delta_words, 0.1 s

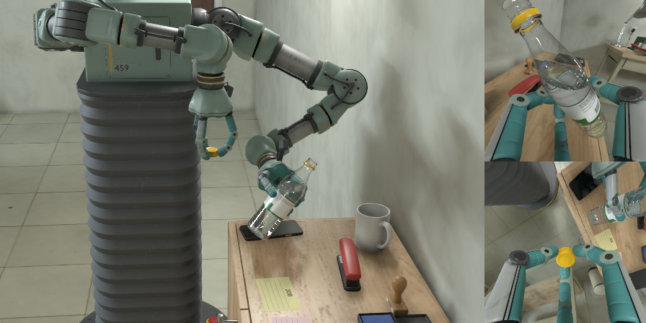R -63 555 1424, 0 100 0, 60 0 -80, 26, tips 0 -21 145, 19 11 146, -18 10 145. L 112 684 1433, 21 16 -97, -73 -63 -26, 42, tips 0 47 147, 8 -17 140, -10 -18 141. Camera 815, 0 38 93, 100 -1 0

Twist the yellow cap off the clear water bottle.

R up 1 close 15t501508496i490493496m507495497 L right 43 down 4 away 3 tipnear 1 ccw 3 tipleft 10 close 15t500473493i498514497m503513496
